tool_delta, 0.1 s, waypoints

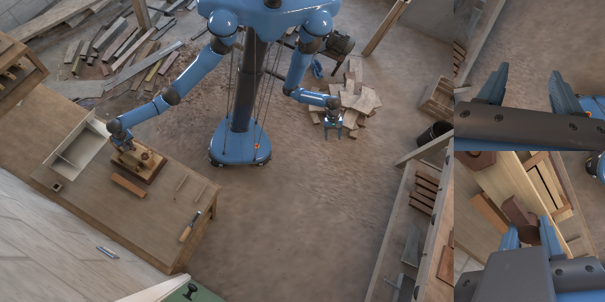R -485 1369 607, 0 100 0, 77 0 63, 31. L 679 1325 668, 26 84 -48, -93 35 11, 60. Base. Camera 2443, 5 92 39, 100 -5 0

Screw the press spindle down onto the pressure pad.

R500500500499501525469 L500500500501500500500 B500500500
